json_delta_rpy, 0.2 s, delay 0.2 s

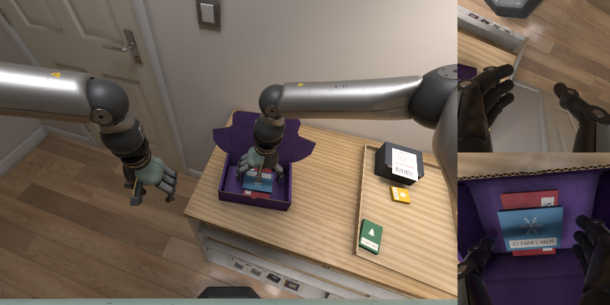R 517 -99 867, 0 1 -100, 18 98 1, 112, tips 0 -66 145, 23 64 147, 0 64 147, -23 64 147. L 415 201 955, 0 -1 -100, 0 100 -1, 56, tips 0 38 145, 23 -36 147, 0 -36 147, -23 -36 147. Base. Head 0 53. Camera 131 1 1508, 60 0 -80, 0 -100 0

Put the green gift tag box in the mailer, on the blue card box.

{"right": {"position": {"x": -7.0, "y": -13.0, "z": 16.0}, "rotation": {"roll": 0.0, "pitch": 0.0, "yaw": -4.3}, "grip": 0.90}}
